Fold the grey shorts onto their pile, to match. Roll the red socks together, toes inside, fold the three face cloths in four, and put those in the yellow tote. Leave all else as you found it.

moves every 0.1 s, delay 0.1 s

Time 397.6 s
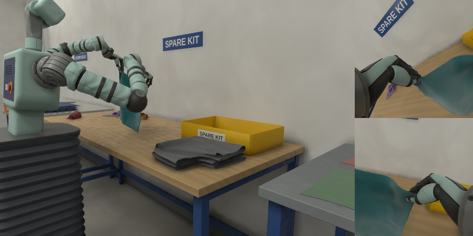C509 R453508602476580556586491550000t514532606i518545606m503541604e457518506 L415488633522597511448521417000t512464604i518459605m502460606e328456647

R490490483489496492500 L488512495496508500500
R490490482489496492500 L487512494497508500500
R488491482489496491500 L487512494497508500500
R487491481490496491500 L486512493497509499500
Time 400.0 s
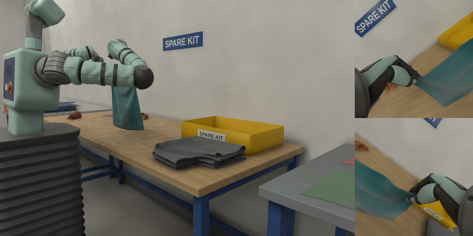C509 R444501585496597525575486564000t514532606i518545606m503541605e464496503 L405501628524597495429514431000t512463604i518459605m502460606e313467652

hold
hold
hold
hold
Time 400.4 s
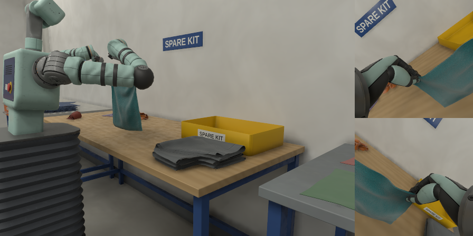C509 R444501585496597525575486564000t514532606i518545606m503541605e464496503 L405501628524597495429514431000t512463604i518459605m502460606e313467652

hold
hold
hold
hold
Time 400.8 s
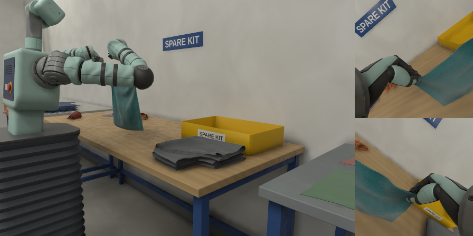C509 R444501585496597525575486564000t514532606i518545606m503541605e464496503 L405501628524597495429514431000t512463604i518459605m502460606e313467652

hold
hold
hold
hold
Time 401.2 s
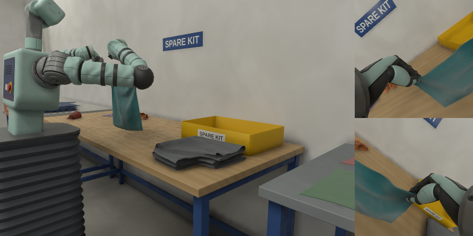C509 R444501585496597525575486564000t514532606i518545606m503541605e464496503 L405501628524597495429514431000t512463604i518459605m502460606e313467652

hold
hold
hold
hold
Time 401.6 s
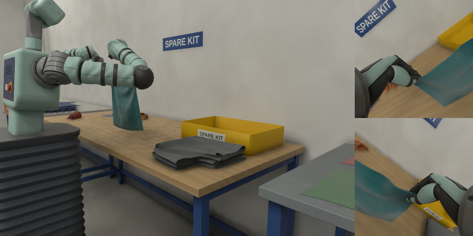C509 R444501585496597525575486564000t514532606i518545606m503541605e464496503 L405501628524597495429514431000t512463604i518459605m502460606e313467652

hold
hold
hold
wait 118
R498504497 L497504497
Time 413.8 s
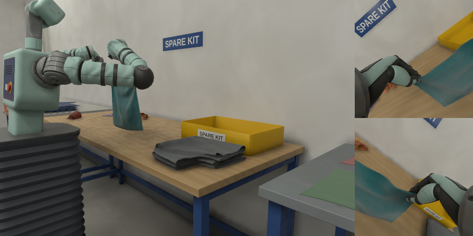C509 R444501585496597525575486564000t514532606i518545606m503541605e464496503 L405501628524597495429514431000t512463604i518459605m502460606e313467652

R497510495499500501500 L494510496499501501500
R497516494 L493516497
R497520494499499501500e497520494 L493520498499500501500
R498520495499499501500e497521495 L496520499498500502500
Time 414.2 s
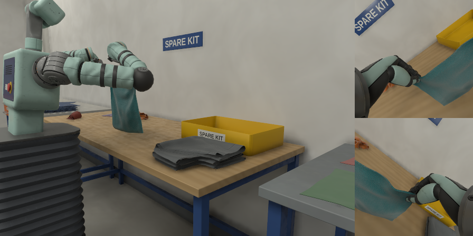C509 R443505583496597524575487564000t514532606i518545606m503541605e464498501 L403505627523597494428513432000t512463604i518459605m502460606e312469653

R500518498499500501500e497518497 L499518500
R505515503499500501500e496516500 L503515504499501501500
R509512507498500501500e496514502 L508512508499501501500
R513510511499500501500 L514510512
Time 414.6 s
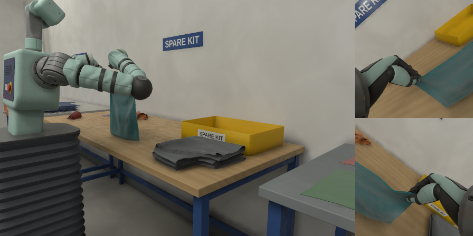C509 R444514583494597522575490565000t514532606i518545606m503541605e463507499 L403514628521597491428510432000t512463604i518459605m502460606e312473653

R517509515499500501500 L517509515499500501500
R518509516 L518509516
R518510516500500501500 L518509515500500501500
R516511514 L515511513
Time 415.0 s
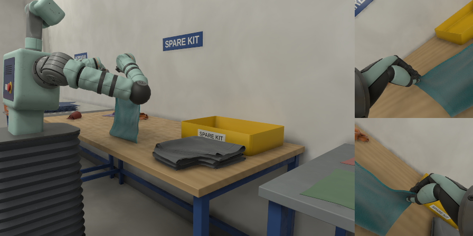C509 R451519589492598520575493566000t514532606i518545606m503541605e461511502 L410519634519598489427507432000t512463604i518459605m502460606e316477654

R514511512 L513512512
R512512511 L512512512
R512513511 L513513511
R512514511 L513514511
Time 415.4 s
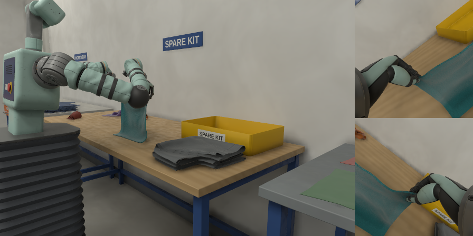C509 R458525595491598520575494566000t514532606i518545606m503541605e459515505 L417525640518598489427506432000t512463604i518459605m502460606e320482654

R512514511 L512515510
R512514510 L511515510
R511515509 L511515510
R510516509501500498500 L510515509501500498500
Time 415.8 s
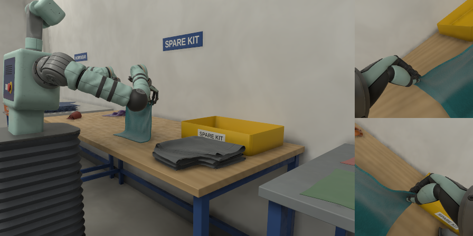C509 R463532600491598520575494566000t514532606i518545606m503541605e457519507 L422532645518598489427506432000t512463604i518459605m502460606e324487653

R510517509502500497500 L509516508502500497500
R509517508503501497500 L509517508503499497500
R508516507503501497500 L509517508503499497500e508512497
R507513505 L507514505502500497500
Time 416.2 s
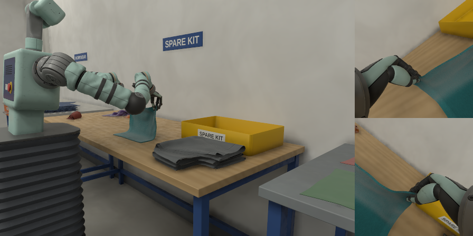C509 R468540605494597522575490565000t514532606i518545606m503541605e455522508 L427540650521597492428510432000t512463604i518459605m502460606e327493652

R505510503502500498500 L504510503502500498500
R501505501 L501504501
R499500500
hold
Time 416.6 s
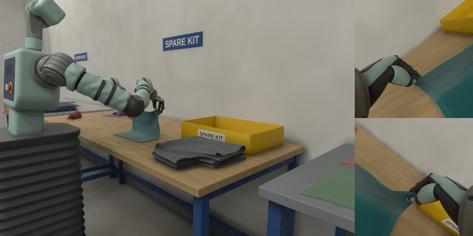C509 R471545607496597524575487565000t514532606i518545606m503541605e453525508 L430545652524597494428513432000t512463604i518459605m502460606e329496652

hold
hold
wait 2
R495499495501501499500 L496499496501499499500
R490500491502501498500 L491500492502499498500
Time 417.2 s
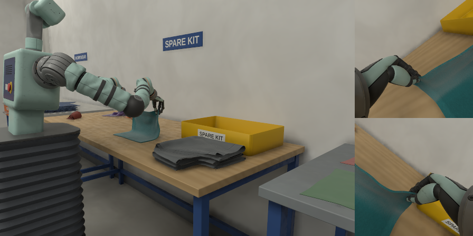C509 R470545607497597525575486565000t514532606i518545606m503541605e453525508 L430545652524597495428514432000t512463604i518459605m502460606e329496652

R486502487503501497500 L486502487502499497500
R483503484503501496500 L482505484503499496500
R482506484504501496500 L482506483504499495500
R483508484504501496500 L483507483504499495500
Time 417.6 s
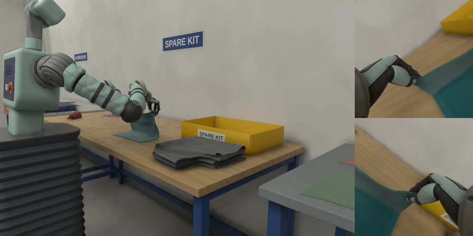C509 R464547601502596529575479562000t514532606i518545606m503541605e452529503 L423547646529596499431521431000t512463604i518459605m502460606e324499652

R484510485504502495500 L484509485504499496500
R484511486504502495500 L484511486504499496500e490513499
R484513486504501495500 L484513486504499495500e490514498
R485514487504501495500 L485514486504499495500
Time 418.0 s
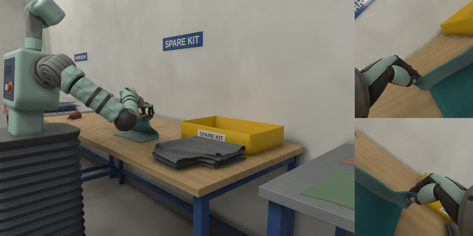C509 R458552595510593535575470559000t514532606i518545606m503541605e448536495 L417551640536593506434530431000t512464604i518459605m502460606e318505652

R488512490503501496500 L489512489504499496500
R492510492502501498500 L492510492503499497500
R496505496
L498501498
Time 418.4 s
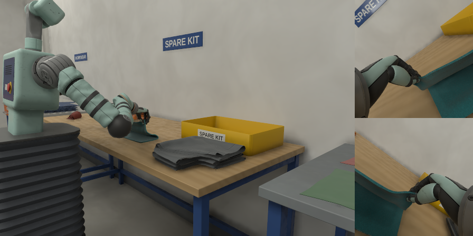C509 R454556592514591539574464557000t514533605i518545606m503541605e443542489 L413556637541591511436537432000t512464604i518459605m502460606e315512651

R499499499
hold
hold
hold
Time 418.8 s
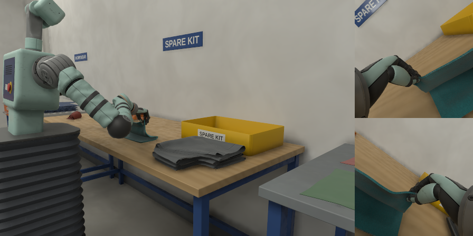C509 R453557591514591539574464557000t514533605i518545606m503541605e443542489 L412557636541591511436537432000t512464604i518459605m502460606e315512650

hold
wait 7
R503494502500499500500 L503493501499500501500
R507489505499499502500 L506488503498500502500
R512485508497499503500 L509484506497500503500
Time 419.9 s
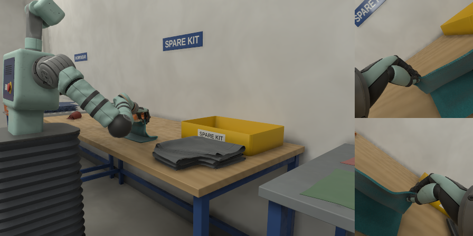C509 R454556592514591539574465557000t514533605i518545606m503541605e444541489 L413555637540591510436535432000t512464604i518459605m502460606e315512651

R515483510496498504500 L512481508496500504500
R517484512496497505500 L514481510496501505500
R518486513496497505500 L516484511496501505500
R519489514496498504500 L517487514496500504500e516484501
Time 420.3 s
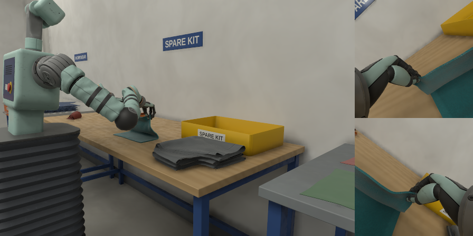C509 R461550597506594533574473562000t514532605i518545606m503541605e449535495 L419549641534594504434527430000t512463604i518459605m502460606e319505652

R520491516497499503500 L519490516497501503500e516486500
R521493517497499503500 L520492517498501503500
R520495516498499503500 L519493516498501502500
R512499509500500501500 L512498509
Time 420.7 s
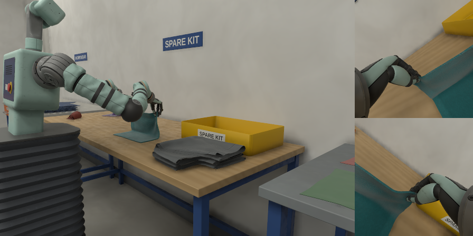C509 R470547605500596528574481565000t514533605i518545606m503541605e452529503 L428545648529596499432520430000t512463604i518459605m502460606e326499652

R503504501501501498500 L502504501501499499500
R495513494503501496500 L493512493503499497500
R490520490505501495500 L488520488505499495500
R488521488506502494500 L486521486506498494500
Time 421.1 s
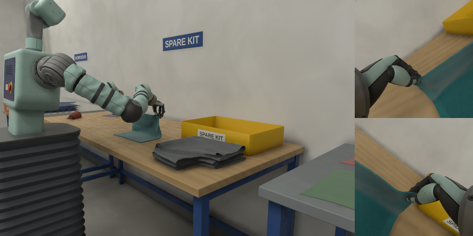C509 R471552605503595531574477563000t514533605i518545606m503541605e452529504 L428549648531595502433523430000t512463604i518459605m502460606e328501651

R487519487506502493500e489518482 L486519486506498493500
R486516487506502493500 L485517486506498493500
R486514486506502494500 L484515485506498493500e489521494
R485514486506502494500 L483514484506498493500e490521494
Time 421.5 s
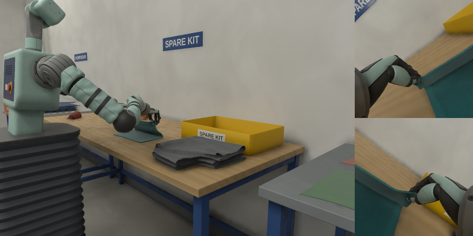C509 R466560600513591539573464558000t514533605i518546606m503541605e447538496 L422558642540591511438536430000t512463604i518459605m502460606e322512649

R485514486506502493500 L483515484507498494500e490523492
R485514486506502493500 L484515485506498494500
R486513487506502494500 L485514485506499494500
R485514487506502494500 L485516485506499494500
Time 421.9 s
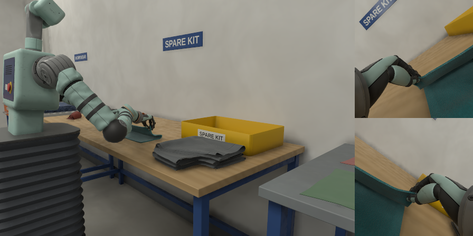C509 R461565595522586546571454553000t514533605i519546606m503541605e439546488 L416564637547586519443546432000t512464604i518459605m502460606e317522646

R486513487505501494500 L485515486505498494500
R488510489504501495500 L487512488504498495500
R492506492503501497500 L491508491503499497500e497509494
R496503496 L496504495502500498500
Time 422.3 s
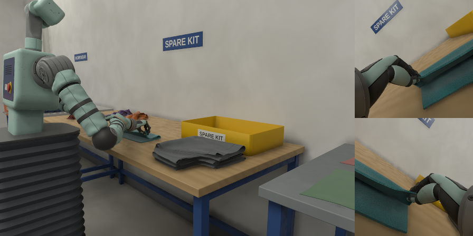C509 R456571590530580551568444548000t514533605i519546607m503541605e431552481 L410570631553580527449556435000t512464604i518459605m502460606e312531641

hold
L499499500
L499498500
R499498499
hold
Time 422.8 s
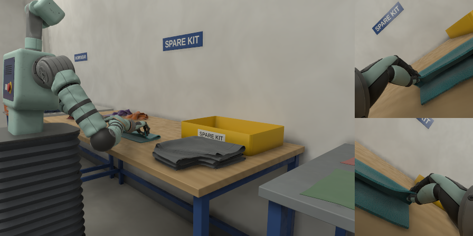C509 R455572589531579552567443547000t514533605i519546607m503541605e430552480 L410571630555579528450558436000t512464604i518459605m502460606e312532641

hold
R498500498501500499500 L498500498
R496502497 L496502496501500499500
R494504496502501498500 L494505494502499498500
R493505494502501497500 L493506494502499498500
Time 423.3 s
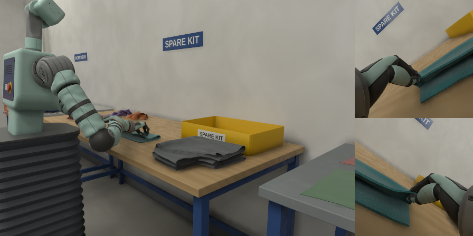C509 R454573588531579553567442547000t514533605i519546607m503541605e429553479 L409572630555579529450558436000t512464604i518459605m502460606e312533640

R494507493502500498500e495502495 L492507493502499498500
R494507494502500498500e496502495 L493507492502500498500
R495505495502501498500 L494506494502500498500
R496503497 L495503496
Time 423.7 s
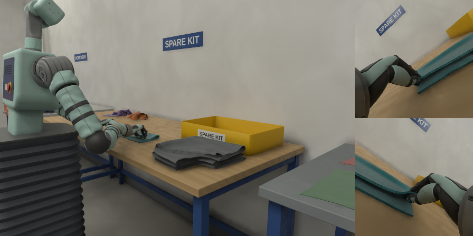C509 R452576586534576555565438544000t514533605i519546607m503541605e426554477 L406576627557576532452562437000t512464604i518459605m502460606e310536637

R498501498 L497501497
hold
hold
hold
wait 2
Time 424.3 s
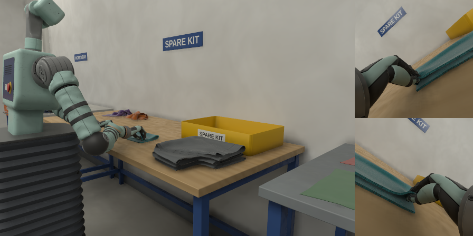C509 R451577585536575556565437543000t514533605i519546607m503541605e424555476 L405577626558575533453563438000t512463604i518459605m502460606e309538637

Rt503529485i497479490m501493496 Lt504476487i498516492m502509494
Rt501514493i498491495m501502498 L500499500t502490495i499502498m501499497
Rt499496498i499507499m501511500 Lt501507500i500490500m501488499
Rt499489499i499510499m501514501 Lt501514501i501485501m500487499
Rt500488500i500510499m500513501 Lt501517501i500485500m501486500
Rm500507501 Li500491500m500492500
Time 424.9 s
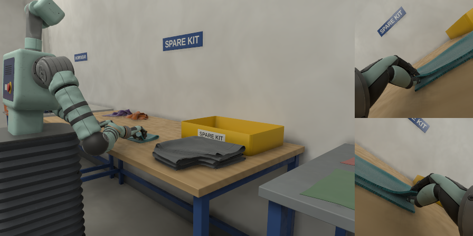C509 R451577585536575556565437543003t513532604i517549605m504548604e424555476 L405577626557575532453563438000t512466603i518453605m503453605e309538637

Ri500502500m500502500 Lt500507500i499497499m500497500
Lt499506501i500501500
Rt499495501m500499500
R500498500 L499498500
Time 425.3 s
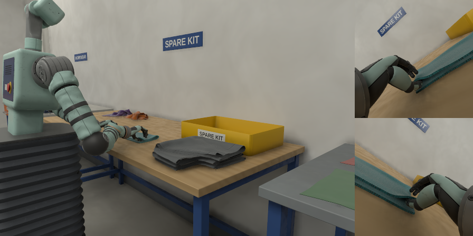C509 R451577585536575556565437543020t513524604i517557605m504557605e424555476 L405577626558575532453563438020t513476604i518443605m503444605e309538637

R500497500t499495501 Lt499506501
Rt499495501 L500498500
R499498500
R499497500 L500498499
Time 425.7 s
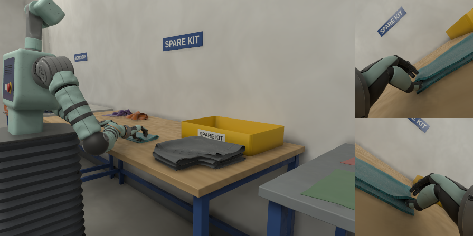C509 R451576585536575555565438543021t513522604i517556605m504556605e424555476 L405576626558575532453563438021t513478604i518444605m503444605e309537637

hold
Lt499504501
R500499499
Rt500498501 Lt499503501
hold
Rt500499501
R499499499
R497499497 L497499498
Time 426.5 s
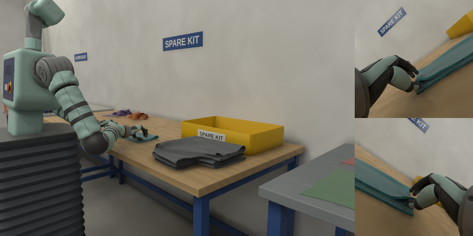C509 R451576585535575556565437543022t513521605i517556605m504556605e424555476 L405576626558575532453563438022t513478605i518444605m503444605e309537637

R495498494t499499500 L495498497
R493497491 L493498496499500501500
R492497489499500501500t499498499 L492497495t499503500
R492496489 L491496495499500501500t499502500e496496502
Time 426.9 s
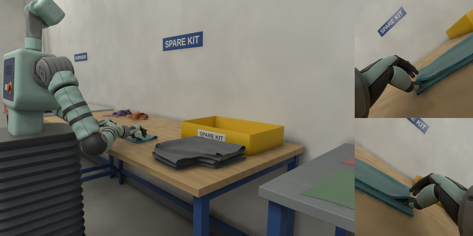C509 R449576583535575555565438543022t513522605i517556605m504556605e423555474 L403576625557576532453562437022t513478605i518444605m503444605e307538637

R493495489498499502500t500500499 L491494497499500501500
R495491489496498504500t500501500 L491491499497501504500
R497487490494498506500e513492494 L491487500494502507500t500498500
R498480491493498508500e517490497 L491480502492503508500
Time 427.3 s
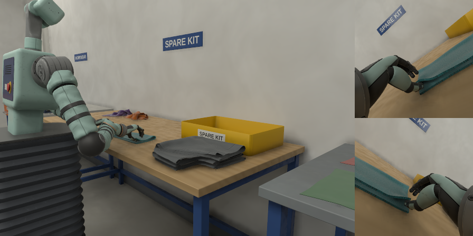C509 R446574579533578554566441546023t512521604i517556605m504556605e423554469 L400574624555578530451560436024t512480605i518444605m503444605e305535638

R499474492492498509500t500501500e518489500 L490474505491503509500t501498500
R501471494491498509500 L491471507492502509500
R503471496491497509500 L493471508492502509500
R504470498492497509500 L495470510492503508500e497463517
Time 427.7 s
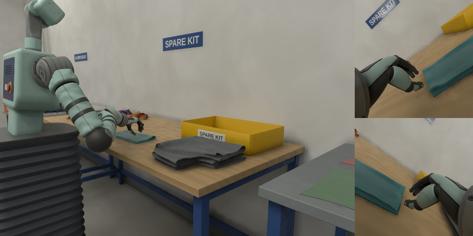C509 R446564575520588544572457554021t512522605i517556605m504556605e431549469 L395564625545588517441543432022t513478605i518444605m503444605e301525645

R504468499492498508500 L496468512493503508500e497458516
R506466500492498508500 L497466514493502508500e497457513
R506466501493497508500 L497466515492502508500
R505471502494498507500 L498471513493502507500
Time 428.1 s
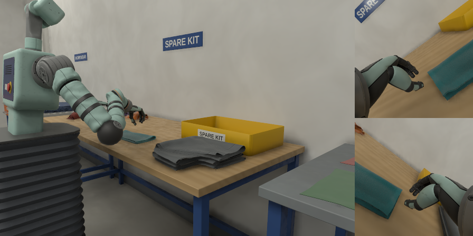C509 R448551574507594533574473562021t512522604i517556605m504556605e439544476 L393551630534594505434528430022t513478605i518444605m503444605e300508651

R504477502495499505500 L499477510496501505500
R502487501 L500486505
L500495501499500501500
hold
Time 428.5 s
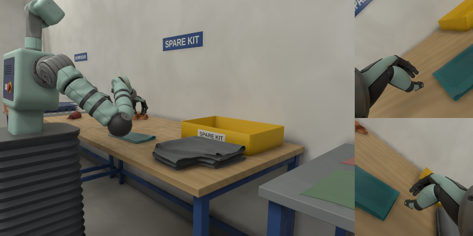C509 R450542575499596527574483565021t512522604i517556605m504556605e445539483 L393542635527596498431518430022t513478605i518444605m503444605e298496653

hold
hold
B499503498
L499498499 B497508495
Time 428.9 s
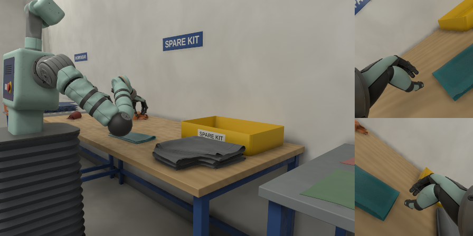C509 R450542575499596527574483565021t512522604i517556605m504556605e445539483 L393542635527596497431517430022t513478605i518444605m503444605e298496653

B495514491
B493519487
B491525483
B489531480
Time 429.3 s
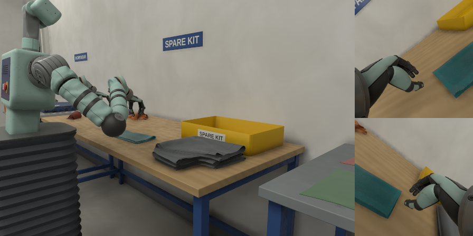C509 R445542574500596527576483562021t512522604i517556605m504556605e439539483 L390542636526596496429517432022t513478605i518444605m503444605e296496657

B487536477
B486541473
B485545470
B483550468
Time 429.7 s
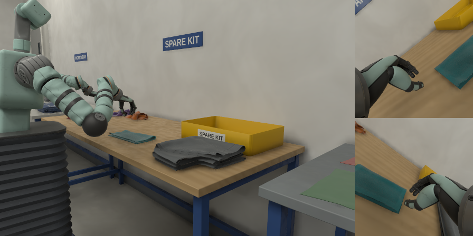C509 R433542575502596527581483556021t512522604i517556605m504556605e421539484 L383542640526596494424517437022t513478605i518444605m503444605e291496668

B481554465
B480557462
B480560461
B479563459
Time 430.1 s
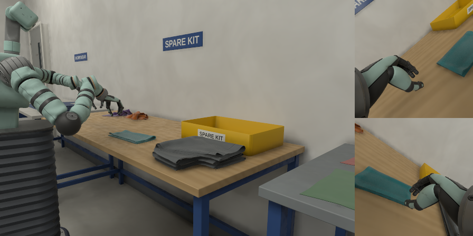C509 R416542577505596527586483547021t512522604i517556605m504556605e395539487 L373542648525596492417517446022t513478605i518444605m503444605e285496684

B479565458
B478567456
B477569456
L499499500 B477570455
